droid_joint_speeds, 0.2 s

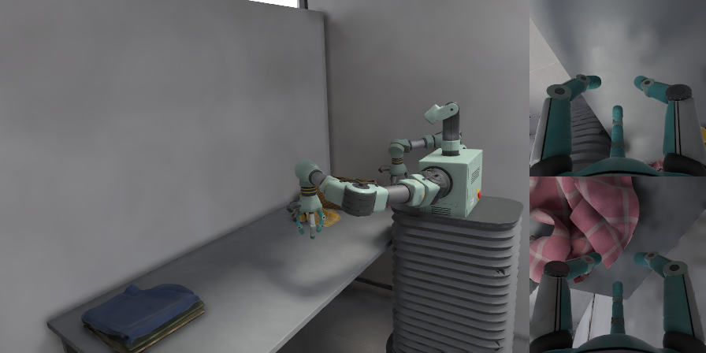R joints 121 75 -124 114 -123 105 -82, 393 -451 860, 0 -10 -99, -9 -99 10, 54, tips 0 -35 147, 30 17 147, -30 17 147. L joints 117 77 -106 107 -123 121 0, 400 452 930, 0 0 -100, 98 20 0, 55, tips 0 35 147, 31 -18 146, -31 -18 146. Torso joints 253. Base. Camera -355 1604 1492, 62 -75 -24, -78 -62 -8

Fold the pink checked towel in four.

[-0.08, -0.01, 0.03, -0.03, 0.00, -0.06, 0.23, 0.62, 0.000, 0.000, 0.000, 0.000, 0.000, 0.000, 0.000, 0.000, 0.000, 0.00, 0.00, 0.00, 0.00, 0.00, 0.00, 0.00, 0.61, 0.000, 0.000, 0.000, 0.000, 0.000, 0.000, 0.000, 0.000, 0.000, 0.000, 0.000, 0.000, 0.00]
